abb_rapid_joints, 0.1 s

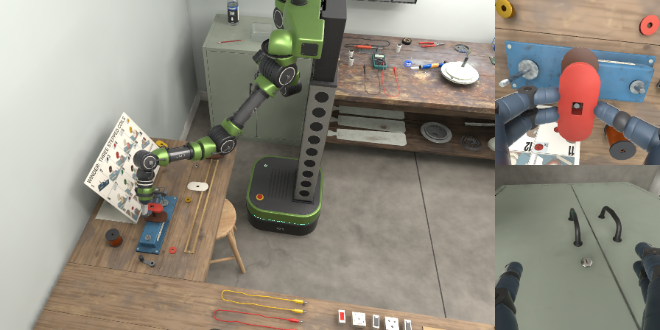R joints 53 -16 110 -38 -94 -52, 216 -531 680, 17 -37 -91, 98 12 13, 126, tips 0 -75 146, 12 74 147, -12 74 147. L joints 45 44 66 -27 -83 -137, 523 725 899, 0 -3 -100, -2 100 -3, 33, tips 0 25 128, 12 -25 130, -12 -25 130. Torso joints 540. Base. Camera -21 1511 2175, 12 -64 -76, -99 -17 -1
T_ROB_R: MoveAbsJ [52.8,-16.1,109.5,-38.2,-93.8,-52.4], vmax, fine, tool0;
T_ROB_R: g_MoveTo 126.1;
T_ROB_R: Set_thumb [0.0,-74.9,145.6];
T_ROB_R: Set_index [11.5,73.7,146.7];
T_ROB_R: Set_middle [-11.5,73.7,146.7];
T_ROB_L: MoveAbsJ [44.7,44.5,66.1,-27.3,-82.9,-136.7], vmax, fine, tool0;
T_ROB_L: g_MoveTo 32.8;
T_ROB_L: Set_thumb [0.0,24.9,128.2];
T_ROB_L: Set_index [11.5,-24.9,130.2];
T_ROB_L: Set_middle [-11.5,-25.0,129.9];
Set_torso [539.9];
Set_base [0.0,0.0,0.0];

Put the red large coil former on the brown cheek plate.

T_ROB_R: Set_index [11.5,73.6,146.8];
T_ROB_R: Set_middle [-11.5,73.6,146.7];
T_ROB_L: MoveAbsJ [44.8,44.0,65.7,-27.3,-82.0,-136.3], vmax, fine, tool0;
T_ROB_L: g_MoveTo 18.1;
T_ROB_L: Set_thumb [0.0,16.0,124.7];
T_ROB_L: Set_index [11.5,-16.9,126.2];
T_ROB_L: Set_middle [-11.5,-18.4,127.5];
Set_base [0.1,0.0,0.0];
